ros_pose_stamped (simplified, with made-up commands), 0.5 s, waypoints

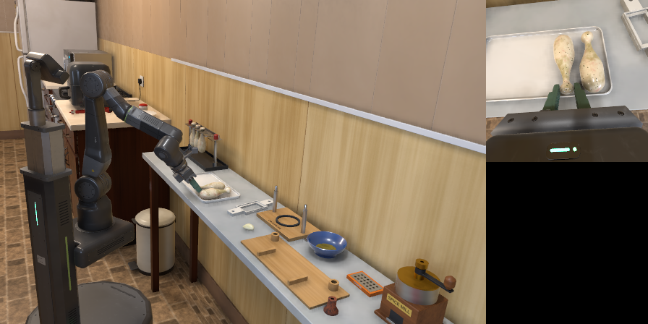R 244 -404 36, 50 -31 -81, -53 -85 0, 28. Base. Camera -1105 -1330 691, 84 45 -31, 48 -87 6
pose: {position: {x: 0.2437, y: -0.4042, z: 0.0359}, orientation: {x: 0.914, y: -0.260, z: 0.300, w: 0.084}}
gripper: {position: 0.0276}
base: {forward: 0.0000, left: 0.0000, turn_left: 0.000}

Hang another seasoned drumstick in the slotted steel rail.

pose: {position: {x: 0.3049, y: -0.4278, z: 0.1553}, orientation: {x: 0.914, y: -0.259, z: 0.300, w: 0.084}}
gripper: {position: 0.0262}
